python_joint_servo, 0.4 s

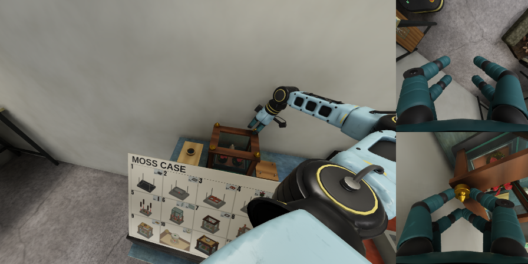R joints 93 108 -103 92 100 -62 -125, 364 -598 207, 32 8 -94, -26 97 0, 18, tips 19 -17 130, 19 18 131, -19 5 127, -19 -5 126. L joints 123 76 -122 103 -83 89 109, 444 392 297, 0 0 -100, 10 100 0, 36, tips 19 26 131, 19 -26 131, -19 -26 131, -19 26 131. Torso joints 795. Base. Head -39 44. Camera 117 -53 699, 56 -45 -70, -62 -78 0
right.servo_j([1.618, 1.886, -1.806, 1.602, 1.739, -1.091, -2.174])
right.gripper.move(0.018)
right.move_thumb(0.019, -0.017, 0.130)
right.move_index(0.019, 0.018, 0.131)
right.move_middle(-0.019, 0.005, 0.127)
right.move_ring(-0.019, -0.005, 0.126)
left.servo_j([2.149, 1.326, -2.122, 1.801, -1.440, 1.547, 1.909])
left.gripper.move(0.036)
left.move_thumb(0.019, 0.026, 0.131)
left.move_index(0.019, -0.026, 0.131)
left.move_middle(-0.019, -0.026, 0.131)
left.move_ring(-0.019, 0.026, 0.131)
torso.move(0.795)
base.move(0.000, 0.000, 0.000)
head.move(-0.675, 0.769)

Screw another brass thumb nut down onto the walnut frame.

right.servo_j([1.571, 1.903, -1.773, 1.797, 1.306, -1.086, -0.917])
right.gripper.move(0.003)
right.move_thumb(0.019, 0.008, 0.118)
right.move_index(0.019, -0.021, 0.107)
right.move_middle(-0.019, -0.019, 0.110)
right.move_ring(-0.019, 0.019, 0.110)
left.servo_j([2.151, 1.327, -2.121, 1.802, -1.440, 1.549, 1.909])
left.move_ring(-0.019, 0.025, 0.131)
